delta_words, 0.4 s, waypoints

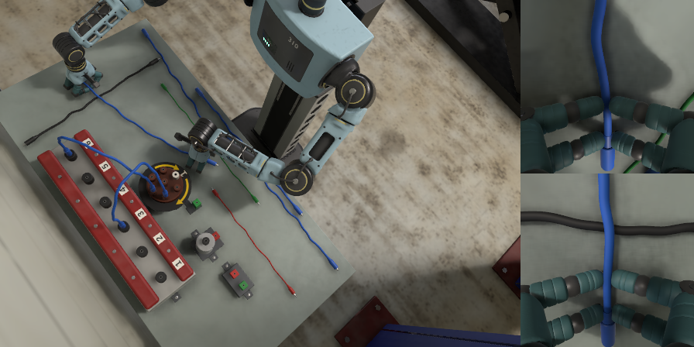R -386 1267 718, 0 100 0, -66 0 -75, 4, tips 19 -10 109, 19 10 109, -19 10 109, -19 -10 109. L 16 1269 478, 0 100 0, 38 0 93, 3, tips 19 9 109, 19 -10 109, -19 -9 108, -19 10 108. Base. Camera 1263, 16 93 32, 98 -17 0

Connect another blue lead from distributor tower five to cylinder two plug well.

R right 1 up 33 close 4t500510492i500486488m500486489r500514489 L up 33 away 1 tipaway 0 close 3t500496497i500507496m500505497r500494496 B500500500
